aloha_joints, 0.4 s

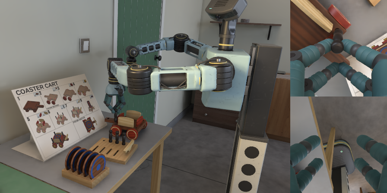R joints 110 36 -120 78 -71 76 -37, 561 -224 158, 1 -1 -100, -30 -95 0, 47, tips 19 -32 131, 19 32 131, -19 31 131, -19 -31 131. L joints 83 23 -85 78 -97 91 97, 532 82 126, 0 1 -100, 74 67 0, 6, tips 18 10 130, 19 -13 130, -19 -4 129, -19 6 129. Torso joints 684. Base. Camera 91 1117 533, 26 -92 -28, -96 -28 5
[1.455, 0.395, -1.480, 1.367, -1.690, 1.596, 1.698, 0.05, 0.018, 0.010, 0.130, 0.019, -0.013, 0.130, -0.019, -0.004, 0.129, -0.019, 0.006, 0.129, 1.921, 0.620, -2.089, 1.361, -1.234, 1.334, -0.638, 0.42, 0.019, -0.032, 0.131, 0.019, 0.032, 0.131, -0.019, 0.031, 0.131, -0.019, -0.031, 0.131, 0.684, 0.000, 0.000, 0.000]

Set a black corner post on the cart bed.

[1.427, 0.394, -1.485, 1.357, -1.697, 1.562, 1.689, 0.00, 0.018, -0.007, 0.121, 0.019, 0.016, 0.113, -0.019, 0.019, 0.114, -0.019, -0.016, 0.115, 1.921, 0.620, -2.089, 1.361, -1.234, 1.334, -0.638, 0.42, 0.019, -0.032, 0.131, 0.019, 0.032, 0.131, -0.019, 0.031, 0.131, -0.019, -0.031, 0.131, 0.684, 0.000, 0.000, 0.000]
